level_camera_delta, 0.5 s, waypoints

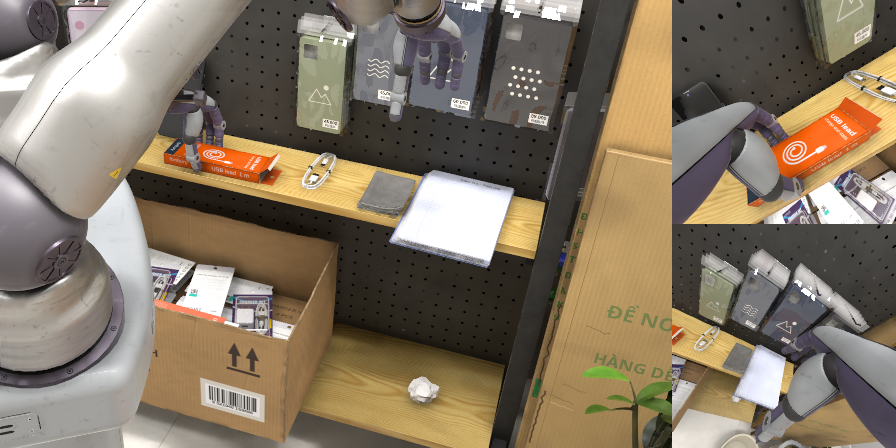R 145 535 1072, 0 100 0, 48 0 87, 106, tips 16 -12 136, 28 115 137, 6 116 138, -18 116 134. L -189 806 1329, 15 99 -6, -33 0 -94, 55, tips 17 -13 137, 26 -85 138, 6 -84 138, -15 -83 134. Camera 825, 4 58 81, 100 -6 0

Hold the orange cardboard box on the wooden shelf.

R500500500 L500502500500500500506t500504500i500497500m500497500r500497500
